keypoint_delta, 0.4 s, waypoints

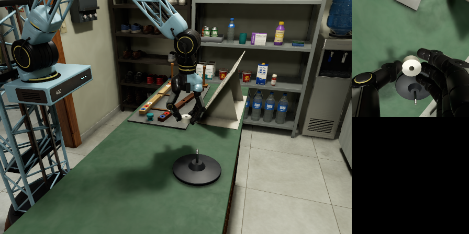R 36 443 895, -1 100 1, 100 1 5, 33, tips 0 -27 175, 30 21 177, 0 29 179, -30 23 177. Base. Camera 574, 0 45 89, 100 0 0

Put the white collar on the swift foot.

R520493398517500509487499492t500506498i500499500m500492498r500500500 B500500500
